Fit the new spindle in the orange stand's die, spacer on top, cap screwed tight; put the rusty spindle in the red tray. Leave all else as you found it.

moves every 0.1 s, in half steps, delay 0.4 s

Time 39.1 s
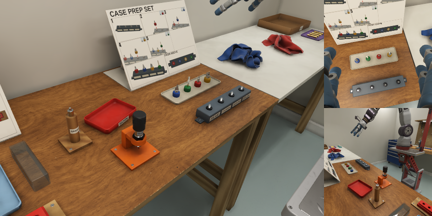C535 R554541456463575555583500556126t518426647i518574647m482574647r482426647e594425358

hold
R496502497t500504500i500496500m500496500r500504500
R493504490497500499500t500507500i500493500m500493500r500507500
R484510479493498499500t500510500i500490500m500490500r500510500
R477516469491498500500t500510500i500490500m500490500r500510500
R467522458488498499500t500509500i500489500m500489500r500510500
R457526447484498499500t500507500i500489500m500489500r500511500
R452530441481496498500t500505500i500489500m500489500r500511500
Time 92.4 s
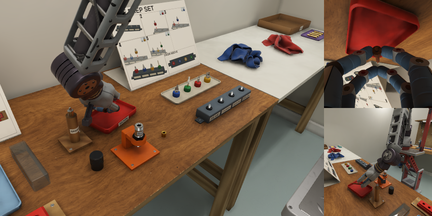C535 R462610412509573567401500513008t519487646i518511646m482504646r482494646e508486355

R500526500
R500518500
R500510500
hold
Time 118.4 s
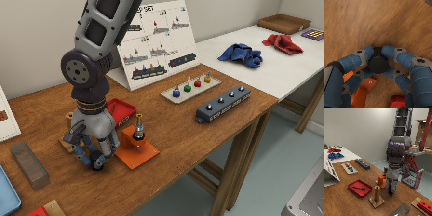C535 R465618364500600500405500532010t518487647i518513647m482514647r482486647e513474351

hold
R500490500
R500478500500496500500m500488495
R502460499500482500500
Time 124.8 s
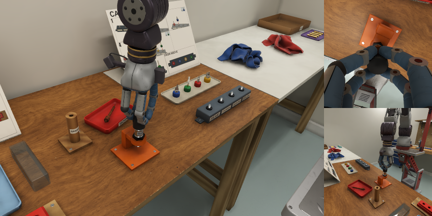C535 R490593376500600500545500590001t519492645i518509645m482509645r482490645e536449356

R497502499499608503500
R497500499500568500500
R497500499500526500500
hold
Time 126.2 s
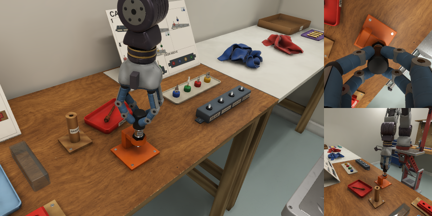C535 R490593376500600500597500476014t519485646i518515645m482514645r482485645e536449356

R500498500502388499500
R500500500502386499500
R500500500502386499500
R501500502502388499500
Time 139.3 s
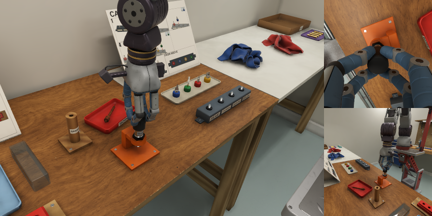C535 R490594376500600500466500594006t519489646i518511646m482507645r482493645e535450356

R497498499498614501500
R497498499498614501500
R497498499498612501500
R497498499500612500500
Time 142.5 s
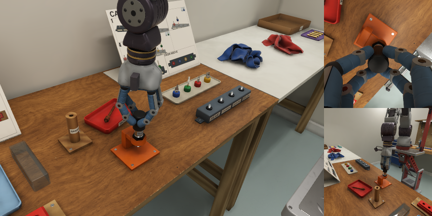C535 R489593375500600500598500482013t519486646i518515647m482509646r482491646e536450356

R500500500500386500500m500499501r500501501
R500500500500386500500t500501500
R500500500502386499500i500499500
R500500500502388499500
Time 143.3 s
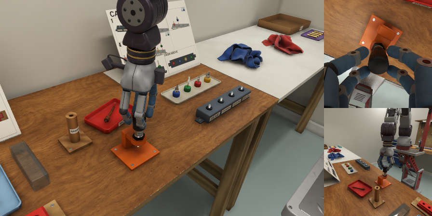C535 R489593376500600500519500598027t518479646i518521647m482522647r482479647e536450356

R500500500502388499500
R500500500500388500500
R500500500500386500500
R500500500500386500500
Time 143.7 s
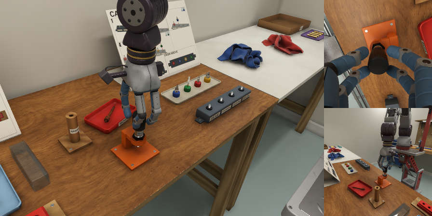C535 R489593375500600500440500580027t518479646i518521647m482521647r482479647e536450356

R500500500502386499500
R500500500502388499500
R500500500500388500500
R500500500500386500500
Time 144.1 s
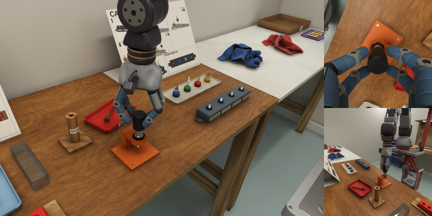C535 R489593375500600500400500510027t518479646i518521647m482521647r482479647e536450356

R500500500502386499500
R500500500502386499500
R500500500500388500500
R500500500500388500500t500502501i500496500m500496500r500504500
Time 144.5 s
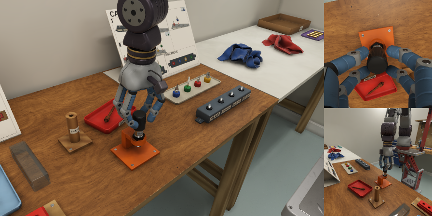C535 R489593376500600500425500434027t518479646i518521647m482521647r482479647e536449356

R500500500502386499500t500504501i500495500m500494500r500505500
R500500500503386501500t500504500i500495500r500505500
R500500500500386500500t500506500i500495500m500494500r500505500
R500500500500406500500t500506500i500495500m500494500r500505500
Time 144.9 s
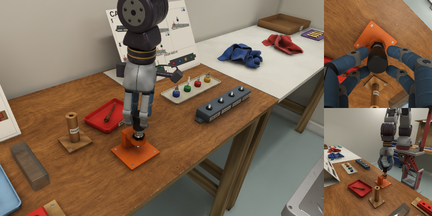C535 R489593375500600500499500400027t518479646i518521647m482521647r482479647e536450356

R500500500500442500500i500495500m500494500r500505500
R500500500502472499500t501500500i500499500m500494500r500505500
Rm500499500r500505500
R500500500500500500500t500499499r500506499
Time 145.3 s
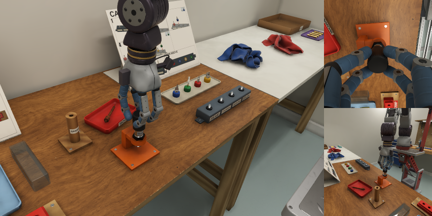C535 R489593376500600500572500431015t518484647i518516647m482514647r482485647e536449356

R500500500498508501500i500500499m500500499r500506499
R500500500500516500500r500507499
R500500500500526500500t500507497i500489496m500488495r500510495
R500500500500546500500t500513495i500481492m500480491r500517491
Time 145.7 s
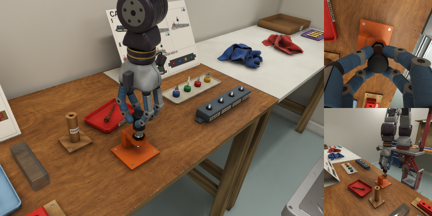C535 R489593375500600500584500446013t519486647i518515647m482511648r482489647e536450356

R500500500500574500500t500514495i500480492m500480491r500518490
R500500500500594500500t500513495i500480491r500517491
R500500500498600501500t499512495i500482492m500488494r500515492
R502498499498602501500m500489495r500514493
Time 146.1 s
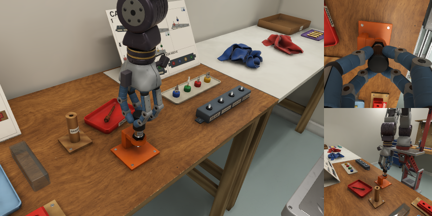C535 R489593375500600500575500434011t519487646i518514646m482509646r482493646e536450356

R502498499498602501500
R502500499500602500500t499513494i500480491m500488494r500515492
R502500499500602500500t499515493i500478489m500486492r500517490
R502500499498602501500t499516492i500476488m500483491r500519489
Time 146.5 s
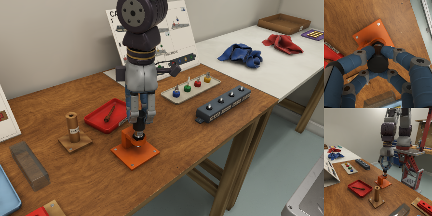C535 R489593376500600500518500402008t519488646i518512646m482504645r482495645e535450356

R501500497498602501500t499517492i500475487r500520489
R501498497498602501500m500483491r500520489
R501498497498600501500
R501500497498600501500
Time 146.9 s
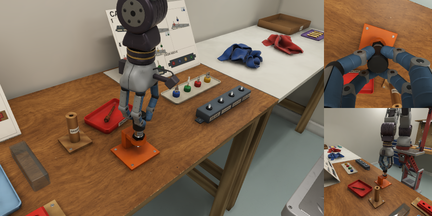C535 R489594376500600500446500416008t519488646i518512646m482504645r482495645e535450356

R500500496500602500500
R500498496500602500500
R498498496498602501500
R498498496498602501500
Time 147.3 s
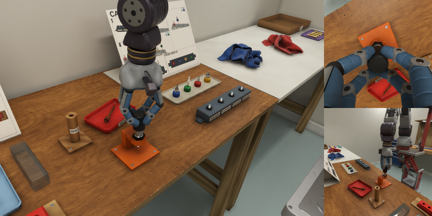C535 R489594376500600500403500474008t519488646i518512646m482504645r482495645e535450356

R498498496498602501500
R496498497501580502500
R496498497501540502500
hold
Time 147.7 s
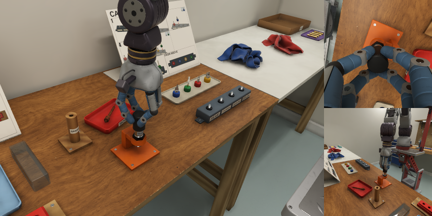C535 R490594376500600500412500547008t519488646i518512646m482504645r482496645e535450356

Rt499517491m501484491r501519489
hold
R496498497500518500500
R496498497500554500500i501474486r501518490
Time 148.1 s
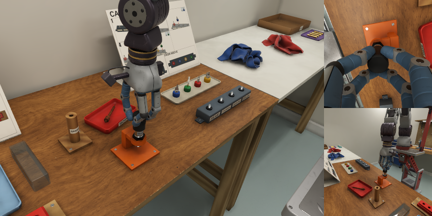C535 R490594376500600500442500581008t519489646i518512646m482504645r482496645e536450356

R495498498498580501500
R495498498499590503500
R495498498501592502500
R495498498501590502500
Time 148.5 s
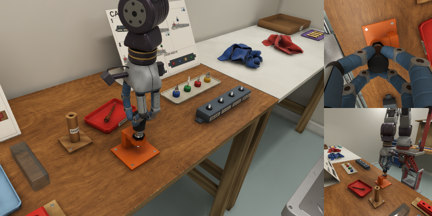C535 R490594376501600500450500587007t519489645i518512646m482504645r482496645e536450356

R496498500499578503500
R496498500499560503500i501474486m501483492r501516491
R496498500500536500500
R496498500500516500500
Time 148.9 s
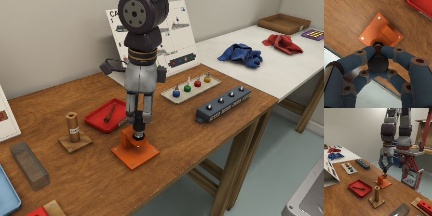C535 R490594376501600500513500599007t519489645i518512646m482504645r482496645e535450356

hold
Rt499516492i500476487m500479487r500519488
hold
R496498500501506502500
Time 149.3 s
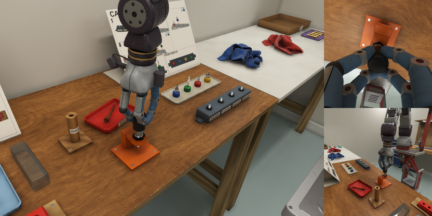C535 R490594375501600500548500588007t519489645i518512646m482505645r482497645e535450356

R496498500501518502500
R496498500500520500500
hold
hold
R496498500499502503500
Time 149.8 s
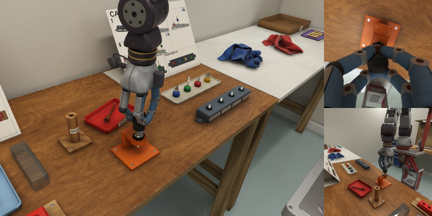C535 R490594375500600500550500587006t520489645i518511646m482505645r482497644e535450356

hold
hold
hold
R496498500501514502500
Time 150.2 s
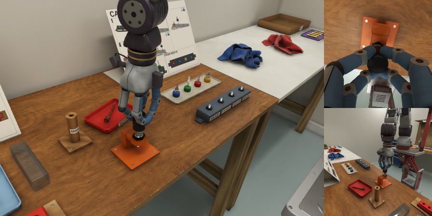C535 R490594376501600500556499583005t520490645i518511645m482505645r482498644e535450356

R496498500501522502500
R496498500500518500500
hold
hold
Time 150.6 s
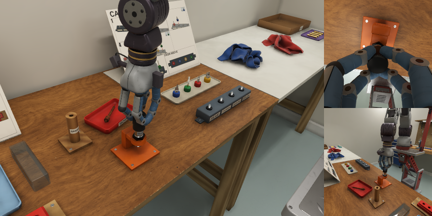C535 R490594376500600500556500583005t520490645i518511645m482505645r482498644e535450356

R495498498499510503500
R496498500499516503500
hold
hold
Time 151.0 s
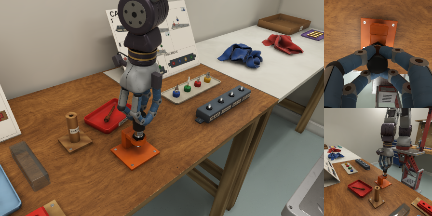C535 R490594376501600500563499577004t520490645i518510645m482505645r482498644e535450356

R495496498500506500500t499514493i500478488m500478488r500517489
R495496498499502498500t499508496i500486493m500487493r500508494
Rt499497500i500501499m500504499r500492500
R496498500498504501500t499488501i500512501m500516501r500480502
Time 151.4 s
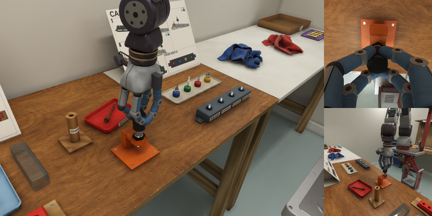C535 R490594376500600500566500575004t520490645i518510645m482506645r482499644e536450356

Rt499487502i500514502m500518502r500477503
Rt499488502i500514502m500517503r500474504
Rt499495501i500507501m500507501r500483502
Rt499500500i500502500r500496500
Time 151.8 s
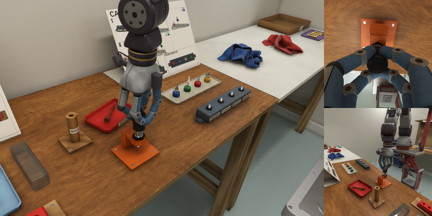C535 R490594376500600501564499577005t520489645i518510645m482506644r482498644e535450356

Ri500499500m500499500r500502500
Rt500502500r500505500
hold
hold
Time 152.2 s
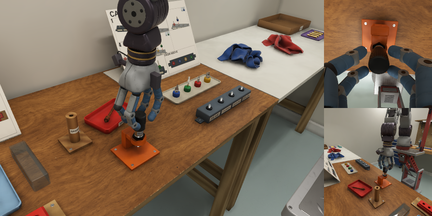C535 R489594375500600500565500576033t519475647i518524647m482524647r482474647e535450356

hold
hold
hold
R500492500t500497500i500502500m500503500r500497500
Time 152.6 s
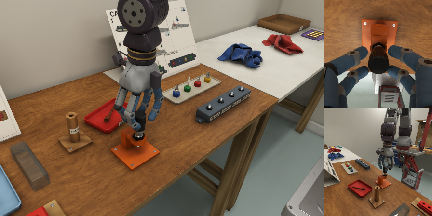C535 R489594376500600500566500575031t518477647i518524647m482523647r482476647e535450356

R502478499t500493500i500506500m500506500r500493500
R507460497502498504500t500490500i500509500m500510500r500490500
R516446492505494511500t500489500i500511500m500511500r500489500
R533438486510488522500t500489500i500512500m500512500r500488500
R550436479517482532500t500491500i500510500m500509500r500490500
R561438474522480538500m500506500
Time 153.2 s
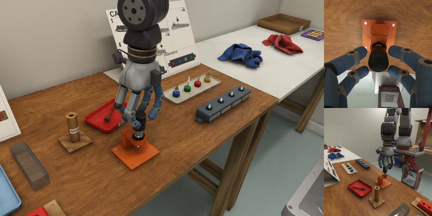C535 R490592375500600500566500575035t518475647i518525647m482525647r482475647e537448356

R562442473522480538500r500497500
R548456480518484529500
R532472487513488518500
R513488494506494508500
